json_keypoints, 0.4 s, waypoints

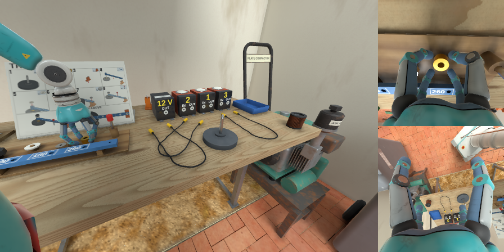R 421 -268 415, 0 0 -100, 0 100 0, 126, tips 0 -73 123, 72 0 123, 0 72 123, -72 0 123. L 238 574 27, 0 0 -100, 97 23 0, 43, tips 0 28 123, 28 0 123, 0 -28 123, -28 0 123. Base. Head 36 28. Camera 150 54 275, 71 52 -47, 59 -81 0
{"right": {"points": [421.5, -268.1, 535.4, 421.4, -340.9, 415.3, 421.3, -194.8, 415.6], "thumb": [0.0, -72.6, 123.2], "index": [72.4, 0.0, 123.3], "middle": [0.0, 72.4, 123.3], "ring": [-72.4, 0.0, 123.3]}, "left": {"points": [238.4, 574.6, 146.9, 268.8, 581.6, 26.8, 207.2, 567.2, 27.1], "thumb": [0.0, 28.3, 123.2], "index": [28.4, 0.0, 123.1], "middle": [0.0, -28.3, 123.1], "ring": [-28.3, 0.0, 123.1]}, "base": [0.0, 0.0, 0.000], "head": [0.627, 0.489]}

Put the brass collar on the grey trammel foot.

{"right": {"points": [421.5, -268.1, 535.5, 421.2, -341.0, 415.4, 421.2, -194.9, 415.6]}, "left": {"points": [238.0, 574.7, 144.3, 268.8, 581.5, 24.2, 207.1, 566.9, 24.3], "index": [29.1, 0.0, 123.6], "middle": [0.0, -29.1, 123.6], "ring": [-29.1, 0.0, 123.6]}}
